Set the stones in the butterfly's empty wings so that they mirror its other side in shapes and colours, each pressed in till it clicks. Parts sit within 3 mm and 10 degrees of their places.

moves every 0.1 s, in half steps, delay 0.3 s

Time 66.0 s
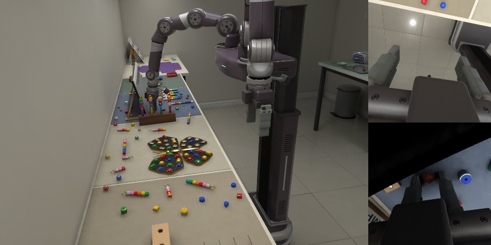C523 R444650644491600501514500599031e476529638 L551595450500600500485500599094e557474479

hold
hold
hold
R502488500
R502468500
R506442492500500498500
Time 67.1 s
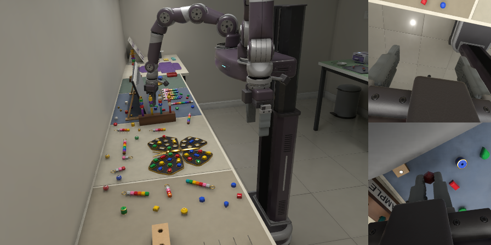C523 R446635641493600501515500599017e477517636 L551594450500600500485500599094e557474479

R536402429498510496500
R542418415498514498500
R550444403498518498500
R555472391498520496500
R557498387500522494500
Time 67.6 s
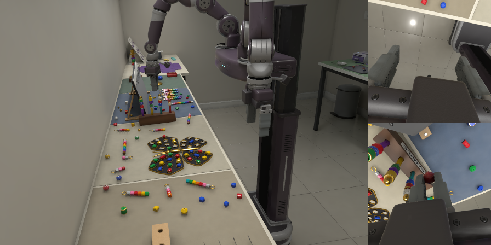C523 R454608623499600501523499597017e486491624 L552595450500600500485500599094e557474479

R557518387500524494500
R555538391500524496500
R553554397500522498500
R550564401500520500500
R548568403498520502500
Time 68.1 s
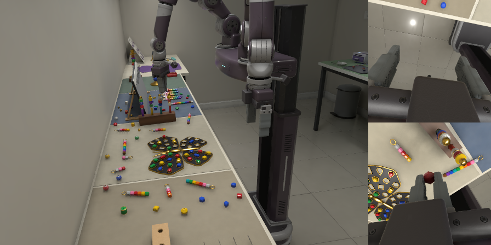C523 R468605593502600502542497591017e494484604 L552595449500600500485500599094e557474479

R548570403496520504500
R548570403496518506500
R548570405496516504500
R548570405496514502500
R542564413500512504500
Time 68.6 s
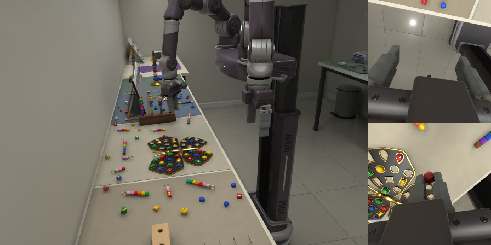C523 R481623567501600502558497581017e497498581 L551595450500600500485500599094e557474479

R534556429506510510500
R525548453508506512500
R513540478504502508500
R506528494
R502512500
